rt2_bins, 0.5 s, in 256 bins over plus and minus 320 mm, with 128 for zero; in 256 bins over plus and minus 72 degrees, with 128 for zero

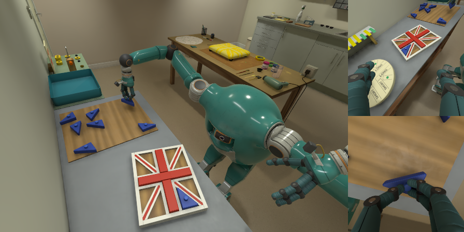R 380 -546 86, 5 1 -100, 22 -97 0, 5, tips 0 -11 144, 12 11 146, -12 10 146. L 312 308 252, 51 -53 -68, -82 -54 -20, 126, tips 0 75 145, 12 -74 147, -12 -74 147. Base. Camera 746 347 709, -50 -60 -63, -80 60 5

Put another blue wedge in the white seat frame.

0 145 165 144 141 81 123 255 128 128 128 128 128 128 128 128 128 128 128 128 128 128 128 0 128 128 128 128 128 128 128 128 128 128 128 128
